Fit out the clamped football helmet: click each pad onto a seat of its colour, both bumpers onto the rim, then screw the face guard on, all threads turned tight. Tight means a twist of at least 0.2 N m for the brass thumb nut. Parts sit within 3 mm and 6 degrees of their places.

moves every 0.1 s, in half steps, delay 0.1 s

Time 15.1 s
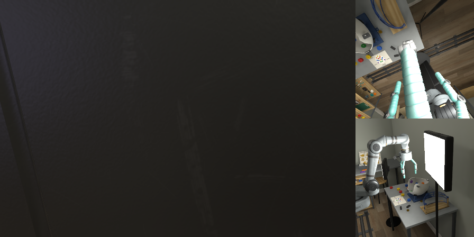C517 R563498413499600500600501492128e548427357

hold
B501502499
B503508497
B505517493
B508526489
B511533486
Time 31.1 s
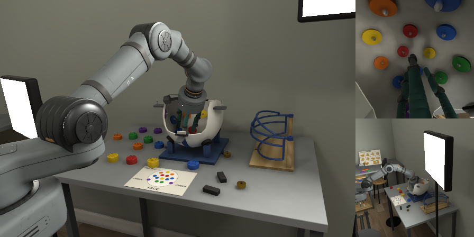C517 R500589504481586548568547443056e482502426

R512466486
R509452479497502495500
R504436472493506491500
R497420465491506491500
R492414460489506490505
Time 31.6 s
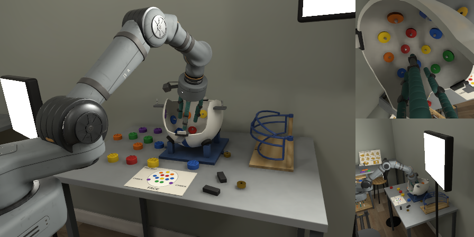C517 R502576499486588546568542440056e479493421

R484414459489506492500
R472418459491508493500
R452432460489508490500
R433448463488506488500
R417476473486506488500
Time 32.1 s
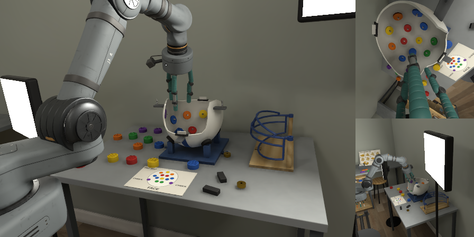C517 R494554488497592539567531432061e466477411

R406502481486506488500
R405522489486506488500e435484500
R406532495486506488500e442490509
R409540498488504488500
R413546501488504488500
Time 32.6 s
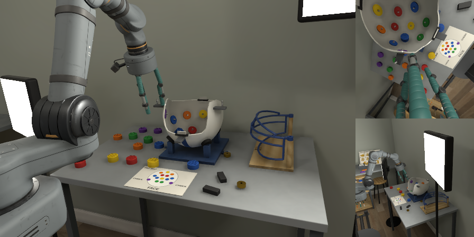C517 R469557484511596528565514426061e447470409

R415552503488506488500
R416556505488506488500
R420558506489504490500
R424562504489504490500
R428564505489506490500
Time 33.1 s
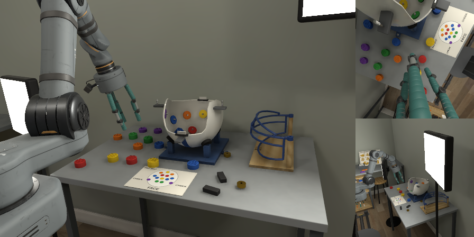C517 R446572486522596516563498422061e432472421

R430566505490506488500
R441564505491506491500
R455560503493504491500
R475548502493502493500
R488534502495502495500
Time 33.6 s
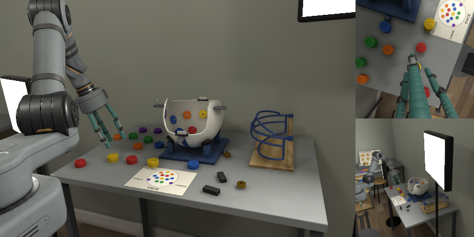C517 R431590487533594505558484420061e416481437

R498518502
R500506500
hold
hold
R504516501
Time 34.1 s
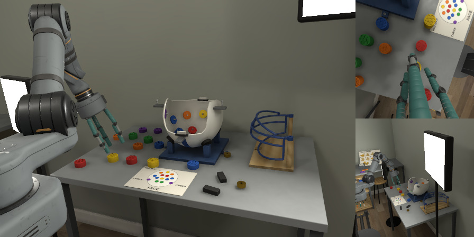C517 R430593487534594504557482420061e414484441

R506532499
R506538499
R506534501
R504526501
R502516500
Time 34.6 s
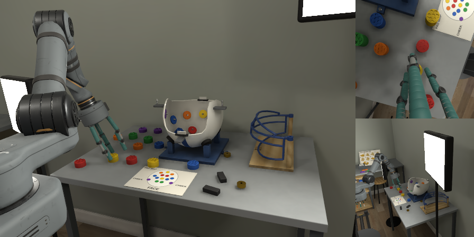C517 R432601487534594504557482420061e414488445

R502510500
R502506500500500500481
hold
R500502500
hold
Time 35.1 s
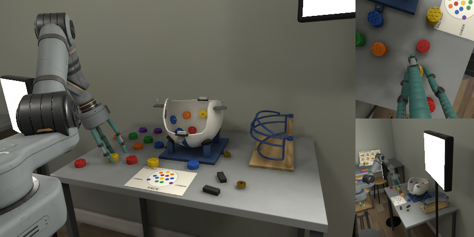C517 R432603487534594504557482420053e414490446

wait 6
R502502500
hold
hold
R500484498500498502500
R502464498500494502500
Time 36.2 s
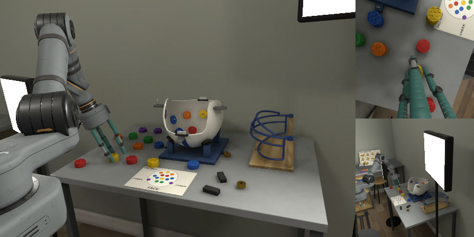C517 R432603487534594504557482420047e414490446

R512442498497486504500
R527428498497478504500
R543420499497472506500
R557416499495470505500
R567418498497470506500
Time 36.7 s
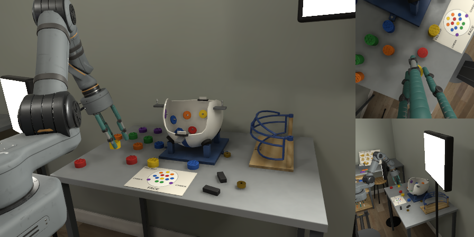C517 R437587487530595508570484431047e421480435

R571422497497470504500
R573426497497470504500
R575428497499468504500
R580432494500468502500
R584436491500468502500
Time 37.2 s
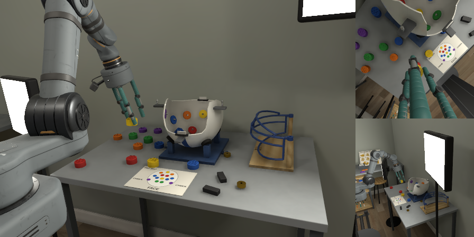C517 R457566486521597514588487454047e435472421

R588446493502466502500
R592456496502464502500
R597478501502464500500
R598500509502462500500
R592526520504462499500
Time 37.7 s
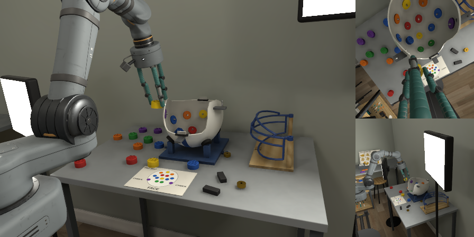C517 R481552484513597521598490485047e450473414

R584546531505464497500
R568562543507466497500
R555574551507468497500
R545584551507470495500
R535588548507472493500
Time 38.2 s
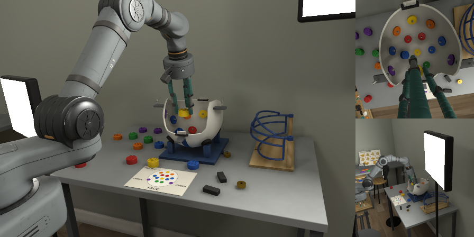C517 R502565493505596527598490518047e468485423

R524584538507476493500
R516576529507478495500
R507562517505484497500
R502544510503490496500
R497524504502494498500
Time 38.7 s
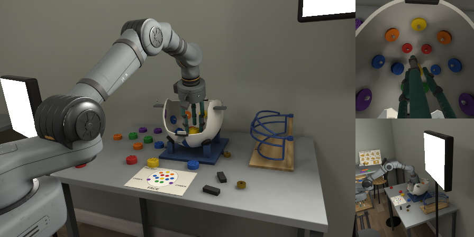C517 R509587501502594533592485537047e476499430

hold
hold
R500500500
hold
R500508500
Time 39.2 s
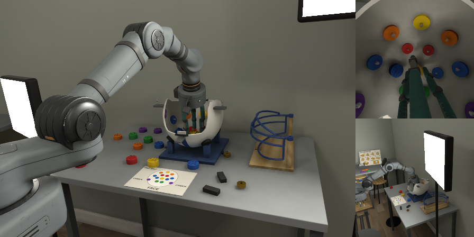C517 R509590502502594534591484539047e477501431

R500514498
R500514498
R500512500
R500510500
R500508500
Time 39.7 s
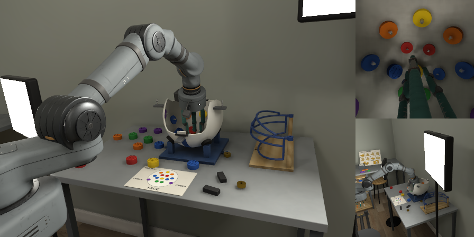C517 R509593502502594534591484539047e477502431

R500508500
R500508500
hold
hold
R500514498500500500490
R498524498498500502500
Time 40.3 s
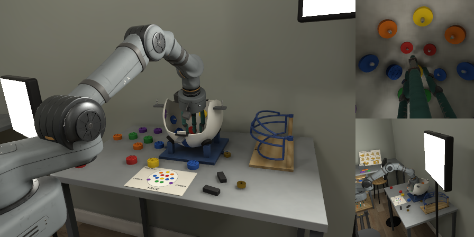C517 R509594502502594534591484539047e478502431

R497534495
R497542495
R497544495
R497540495
R499528496
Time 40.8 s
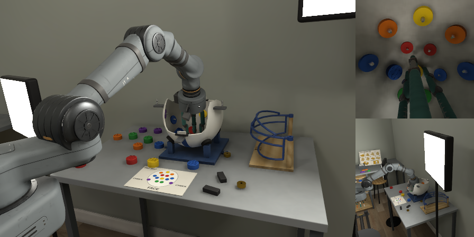C517 R509594502502594535590483539047e478503431

R500514498496500501505
R500506500498500500500
R502500500
hold
R502498500
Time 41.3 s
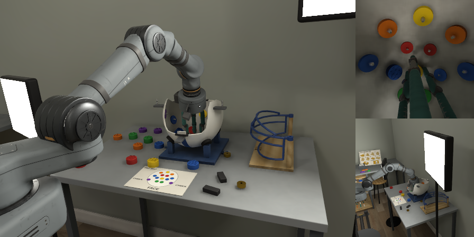C517 R509594502502594534590484540047e478503431

hold
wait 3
R502500500500500500510
R502500500500500500509
R502492498
R499484494
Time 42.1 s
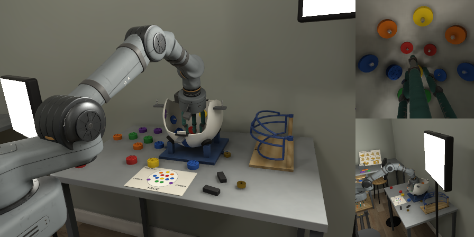C517 R509594502502594534590484540049e478503431

R497472491
R495460491498500502500
R490444484497502506500
R485428477495502507500
R475420468493502509500
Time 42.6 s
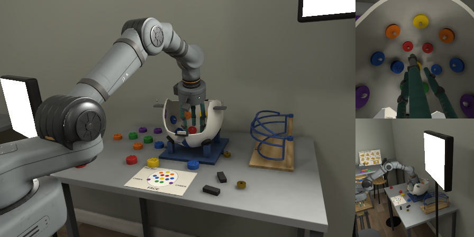C517 R508585500500594533591486539056e476497428

R463416466493502509505
R453418462492504511500
R445420461492504513500
R435428464492504513500
R424438466490504513500
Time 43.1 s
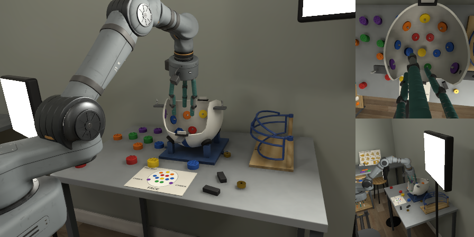C517 R500564491494596529593495537061e470485421

R411452472488504512500
R402470479488504514500
R395490488488504514500
R396508490486504512500e465492503
R396518494486504512500
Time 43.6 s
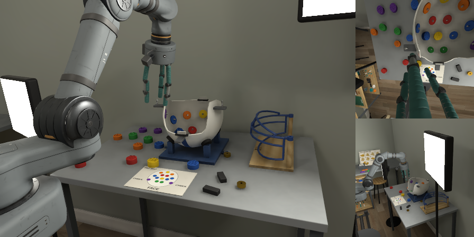C517 R474551484483596520594510532061e459477417

R398524494488506512500
R398532494488504512500
R402536495488504510500
R404538495488504510500
R406542495490504511500
